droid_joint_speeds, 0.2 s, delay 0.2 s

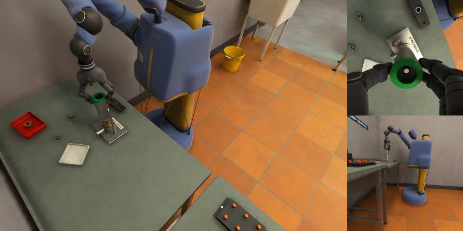R joints 138 3 -102 107 -64 43 44, 535 212 1032, -1 1 -100, -91 41 1, 48, tips 0 -35 176, 15 36 178, -15 37 178. Torso joints 450. Base. Camera 690 932 1697, -42 -50 -76, -79 61 4

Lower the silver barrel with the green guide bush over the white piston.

[-0.11, -0.01, -0.02, 0.08, 0.03, -0.14, 0.07, 0.78, 0.000, 0.000, 0.000, 0.000, 0.000, 0.000, 0.000, 0.000, 0.000, 0.000, 0.000, 0.000, 0.00]
